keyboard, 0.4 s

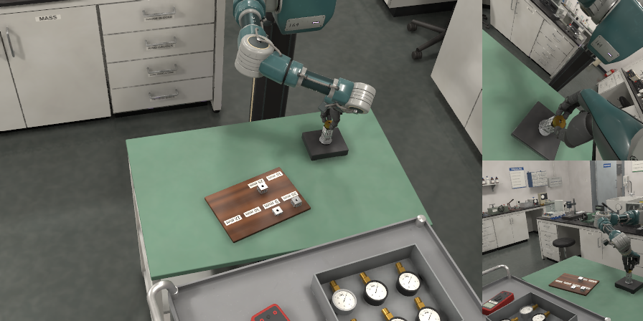R 349 1434 1423, 0 100 0, -32 0 95, 19, tips 14 30 124, 24 63 126, 6 64 125, -10 41 62, -21 40 56. Base. Camera 2351, 4 75 66, 100 -5 0

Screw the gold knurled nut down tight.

> a1 w1 e51 j1 x15 thumb 1 3 -2 index 0 -2 -1 middle 0 -2 -1 ring 0 1 -3 little 0 0 -3
